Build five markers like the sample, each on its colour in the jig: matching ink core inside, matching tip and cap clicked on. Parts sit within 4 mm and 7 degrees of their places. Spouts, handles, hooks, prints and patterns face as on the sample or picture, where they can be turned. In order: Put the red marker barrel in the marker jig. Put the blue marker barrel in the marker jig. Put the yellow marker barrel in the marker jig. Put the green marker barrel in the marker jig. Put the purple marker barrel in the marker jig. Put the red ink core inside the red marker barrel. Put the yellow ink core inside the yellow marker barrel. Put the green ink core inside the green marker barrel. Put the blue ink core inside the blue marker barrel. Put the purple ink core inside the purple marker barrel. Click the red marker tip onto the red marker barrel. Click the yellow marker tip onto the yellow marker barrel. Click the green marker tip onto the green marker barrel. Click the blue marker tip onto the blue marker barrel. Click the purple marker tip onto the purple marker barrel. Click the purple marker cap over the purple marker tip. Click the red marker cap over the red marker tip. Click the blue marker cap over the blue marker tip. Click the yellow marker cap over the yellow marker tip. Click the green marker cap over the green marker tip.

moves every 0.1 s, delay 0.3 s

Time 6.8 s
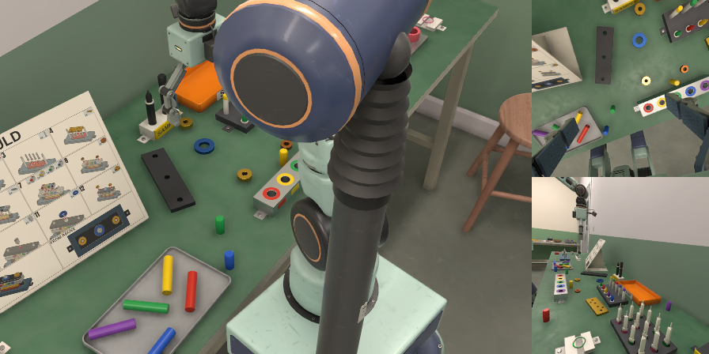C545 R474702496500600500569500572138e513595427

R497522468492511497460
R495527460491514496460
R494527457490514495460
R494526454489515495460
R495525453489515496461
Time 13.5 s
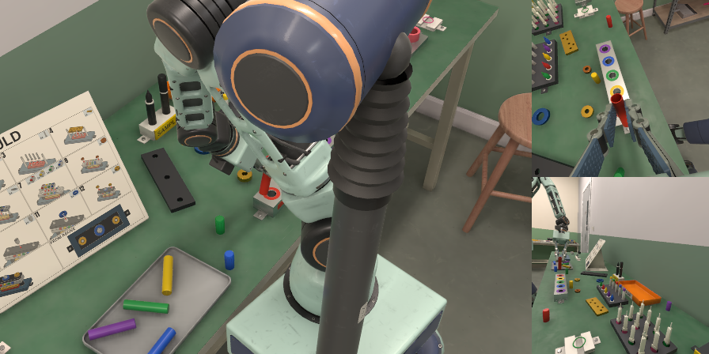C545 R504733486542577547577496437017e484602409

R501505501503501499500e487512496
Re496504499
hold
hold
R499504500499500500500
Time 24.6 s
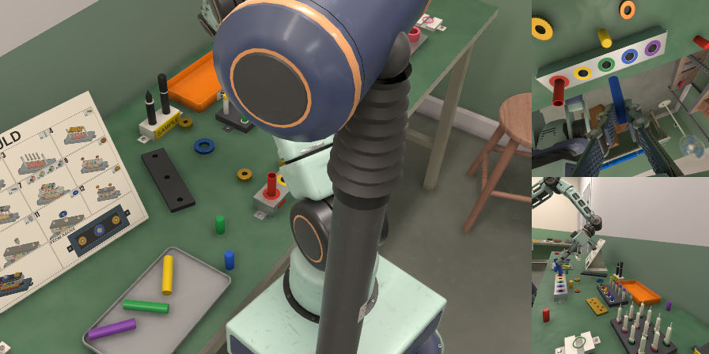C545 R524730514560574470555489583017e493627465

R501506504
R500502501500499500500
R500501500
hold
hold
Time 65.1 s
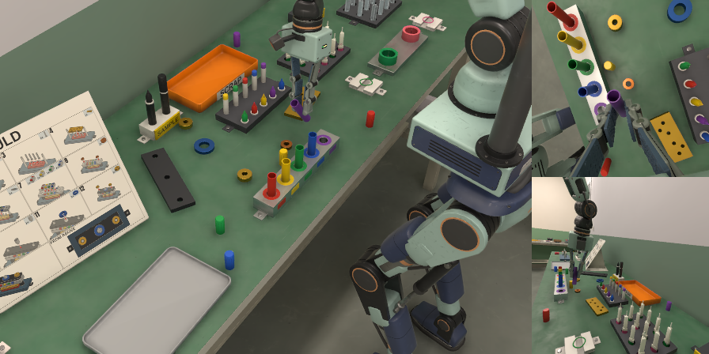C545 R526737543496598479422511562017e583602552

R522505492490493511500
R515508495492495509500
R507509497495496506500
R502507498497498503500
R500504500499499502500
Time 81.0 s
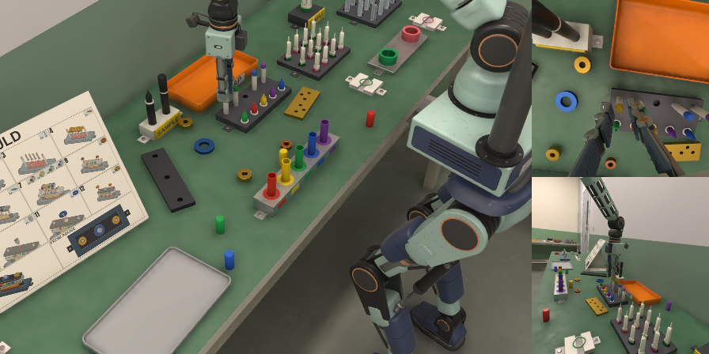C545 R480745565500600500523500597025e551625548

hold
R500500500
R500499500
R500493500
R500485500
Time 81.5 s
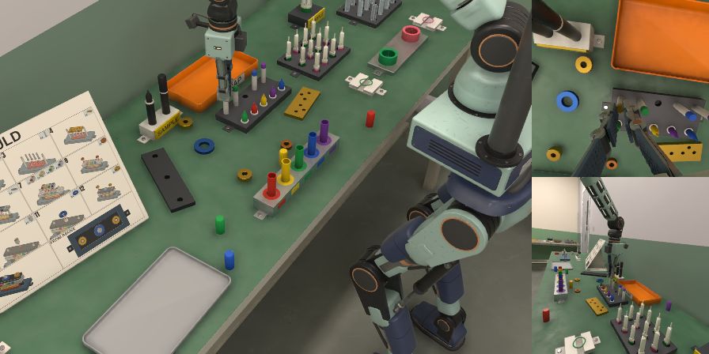C545 R480745565499600500523500597011e551625548

R501475500
R501467497
R506467488
R512472478500500499500
R519479465
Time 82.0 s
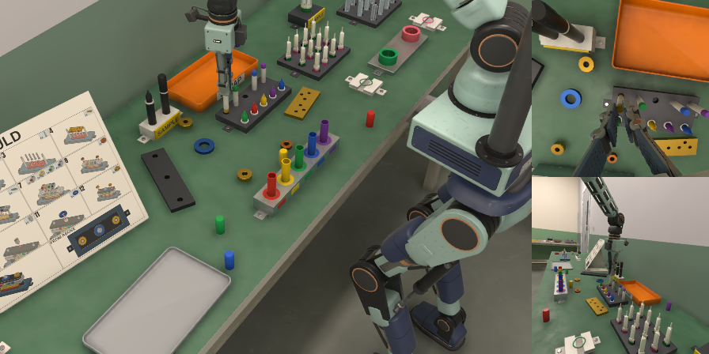C545 R480739565499600500523500597011e553622547

R523485456
R526489451
R526491451
R526492452
R526492452
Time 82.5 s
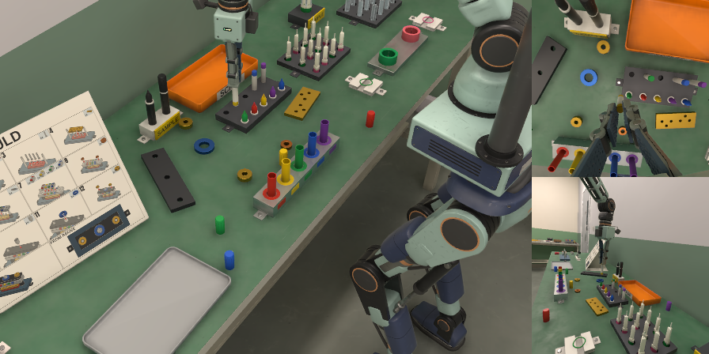C545 R488725550499600501523500597011e563610539

R526491451
R526492451
R526494452
R524496455
R518502465
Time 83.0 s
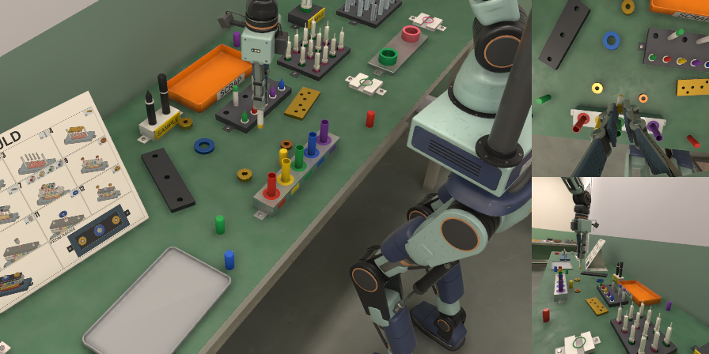C545 R502720524499600501523499597011e575600527

R512508477
R506510488
R502507496
hold
hold
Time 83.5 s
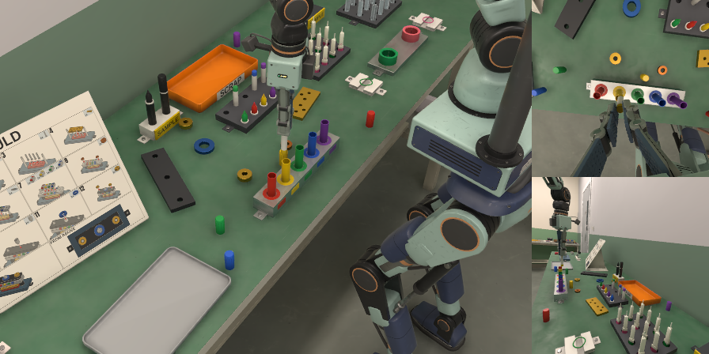C545 R513719504499600501523499597011e581597520

hold
R500503501
R500507502499500501500
R500509502
R501508501
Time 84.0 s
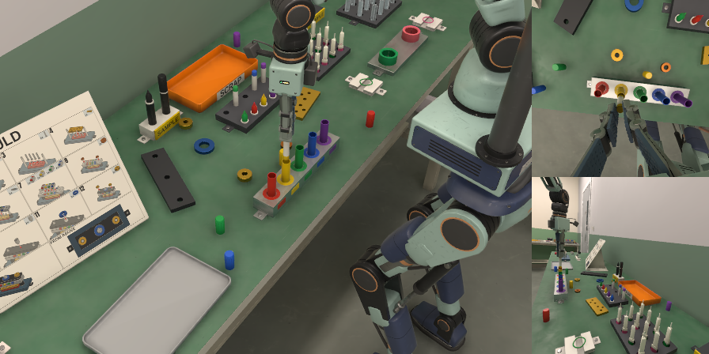C545 R514722502500600500523500597011e581597520

R500509500
R500511500
R500517500
R500523500
R500523500
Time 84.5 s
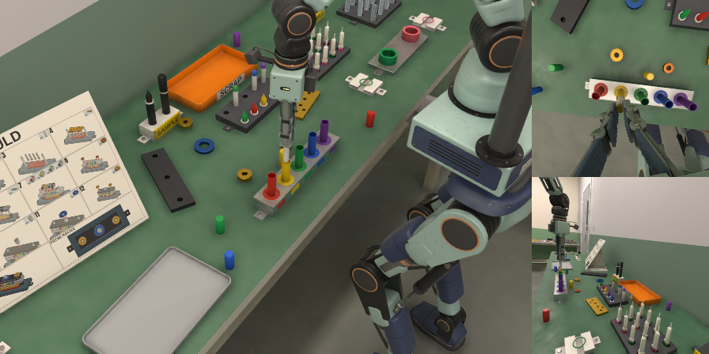C545 R514727503499600499523501597011e579598521

R500520500
R500512500
R500506500
R500502500
hold
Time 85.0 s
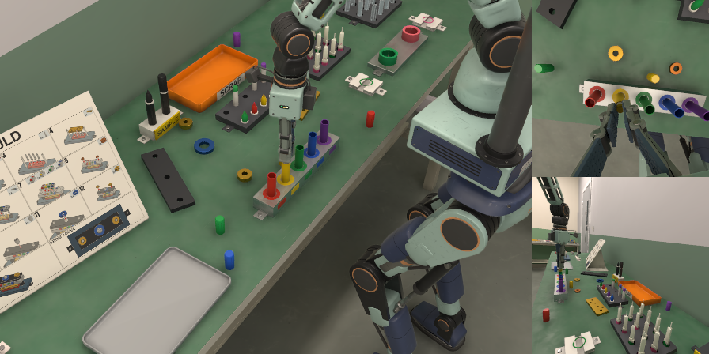C545 R514738503499600499523501597011e572602520

hold
hold
R500500500500500500514
hold
hold
hold
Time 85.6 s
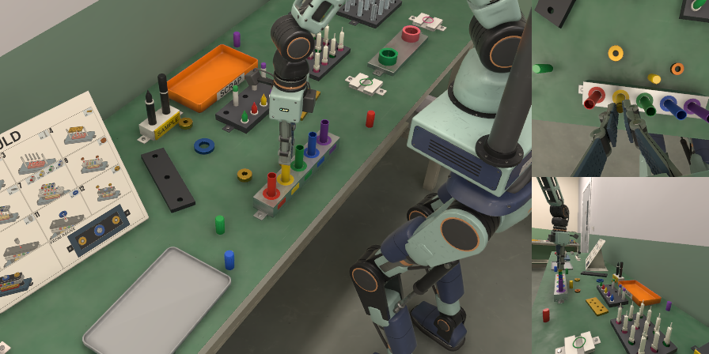C545 R514739503499600499523501597011e571603520

hold
hold
R500496500
R500490500
R499484505
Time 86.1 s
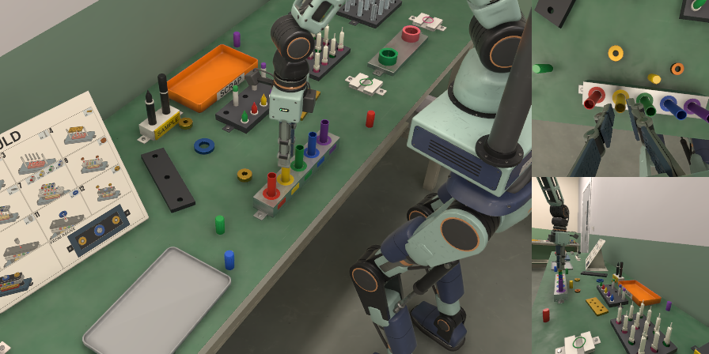C545 R514739503499600499523501597025e571603520

R496479512
R491480523
R486488536
R482496546
R480501551
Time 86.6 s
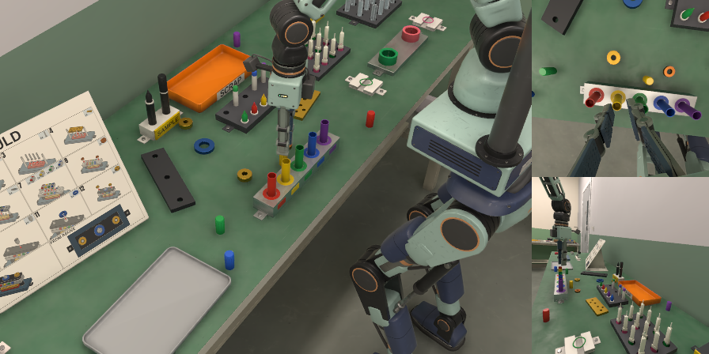C545 R513731506499600499523501597025e575600521

R480503551
R480503551
R480503550
R480503550501500500500
R480504550
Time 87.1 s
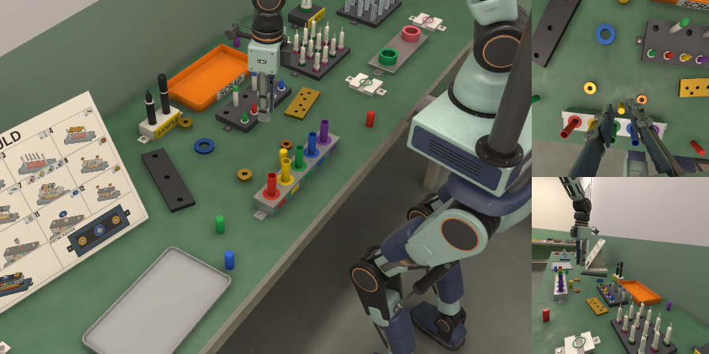C545 R504730529499600499523501597025e571603531

R481504550
R481505549
R481507546
R485512537
R491518524
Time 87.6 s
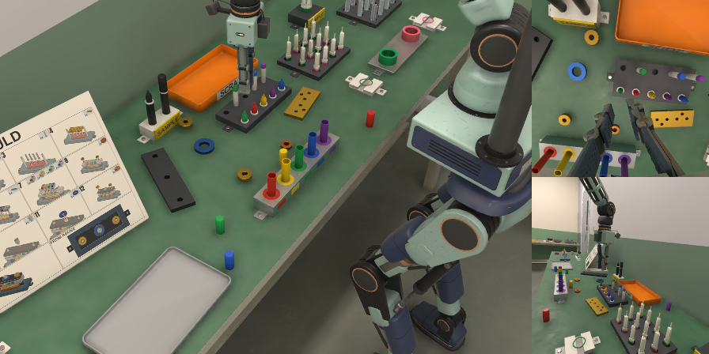C545 R493731556500600499523501597025e563611543

R495522512
R498524504
R500520500
R500512499
R500505500
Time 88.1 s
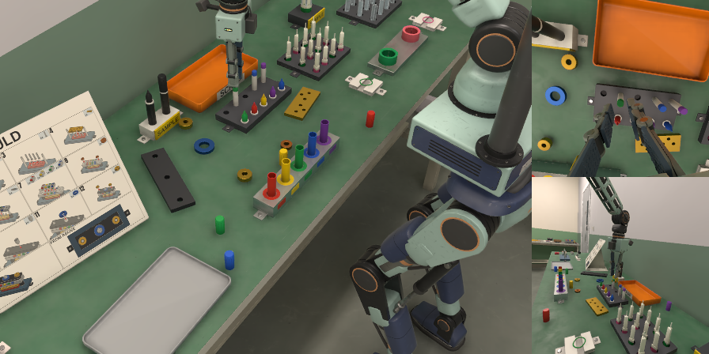C545 R486739573500600499523501597025e556621552

hold
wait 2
R500500499500500500496
R500500499500500500475
hold
hold
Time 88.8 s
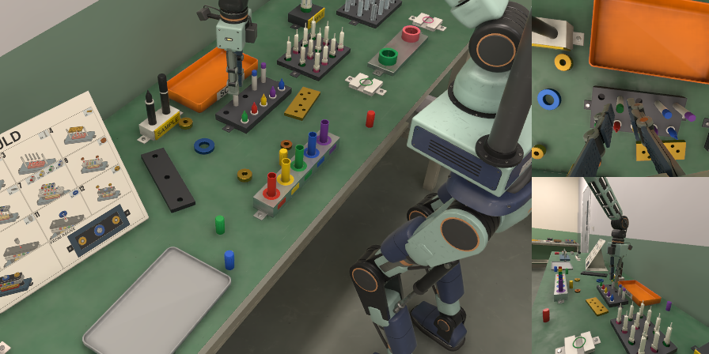C545 R486745573500600500523500597025e554624553

hold
hold
hold
R500499500
R500493500
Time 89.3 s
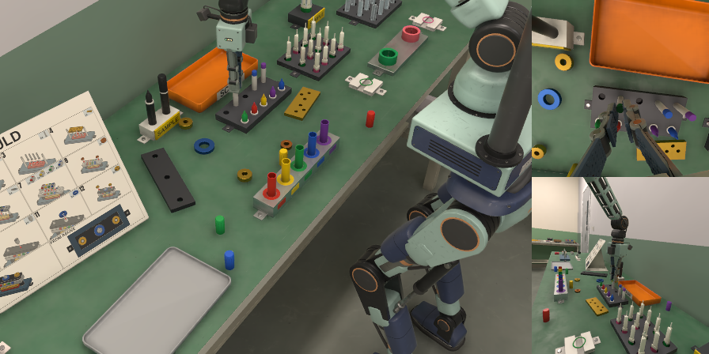C545 R486745573500600500523500597011e554624552

R500485500
R501475499
R502469497
R506468489
R512471480500500499500
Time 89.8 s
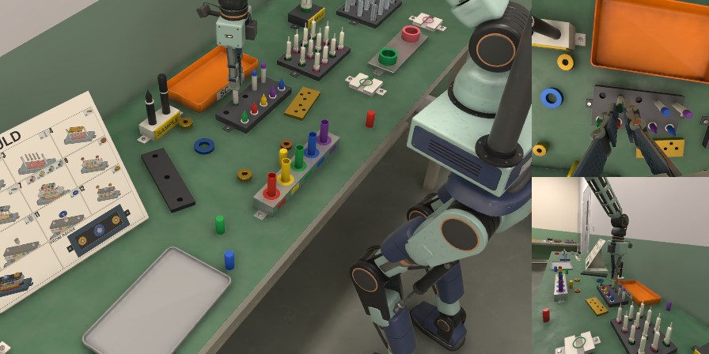C545 R486742573500600500523500597011e555622552

R519478467
R525485458
R527489453
R528491453
R528492453
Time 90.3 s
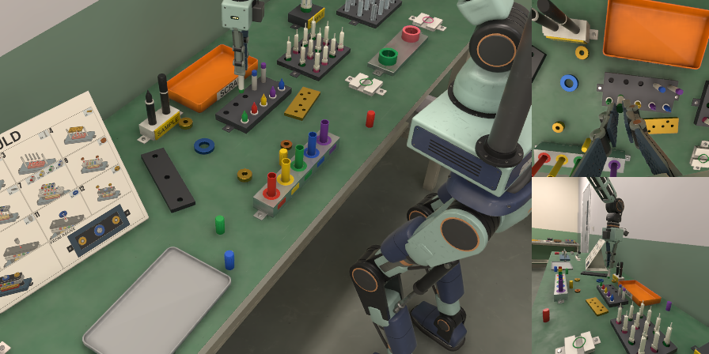C545 R491727565500600500523500597011e564611546

R528491452
R528491453
R528492453
R527493453
R525496457
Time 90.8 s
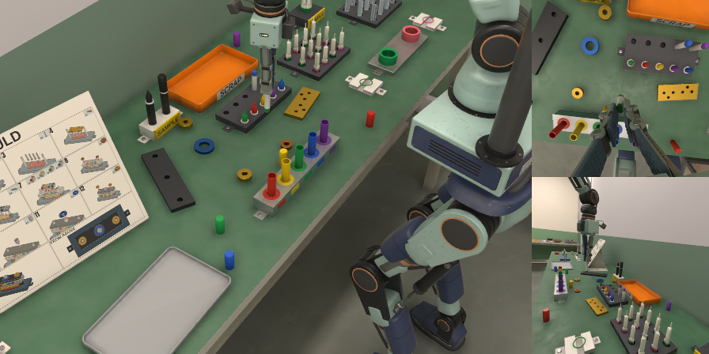C545 R506721539499600500523500597011e578600533

R520503467
R513509479
R506509489
R501506496
hold
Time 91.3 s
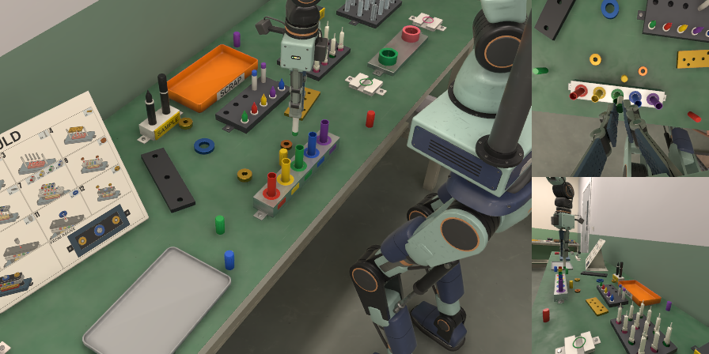C545 R521719516499600501523500597011e589594525

R500501500
hold
hold
R500503501
R500506501499500501500
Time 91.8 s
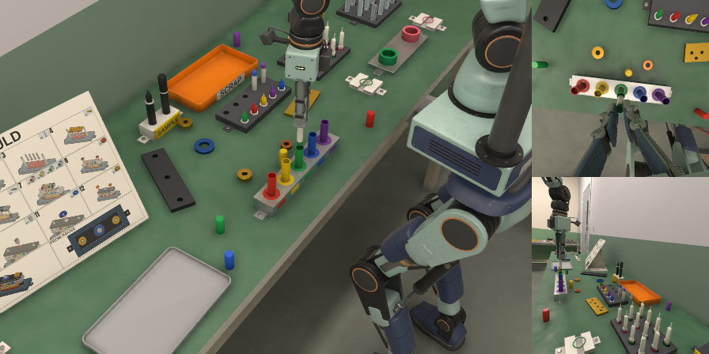C545 R522722513500600500523500597011e588594524

R501509501
R501509501
R500509500
R500511500
R500517500
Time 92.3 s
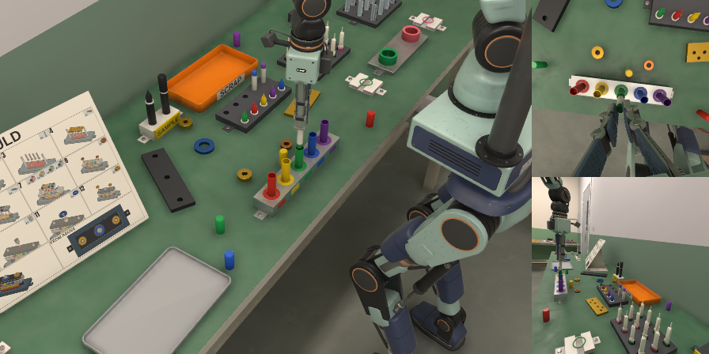C545 R522724513499600499523501597011e587595525

R500523500
R500524500
R500519500
R500512500
R500506500
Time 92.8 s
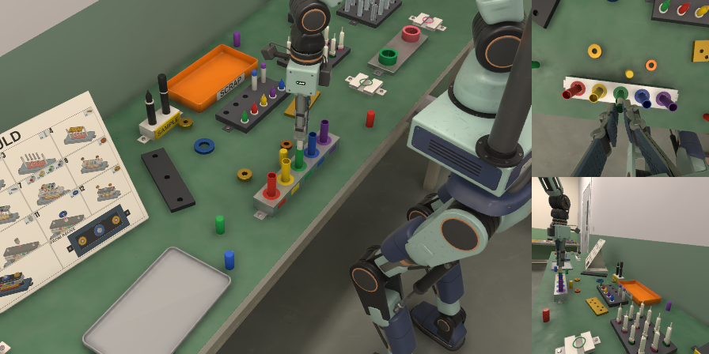C545 R522731514499600499523501597011e581597525

R500502500
hold
hold
R500500500500500500514
hold
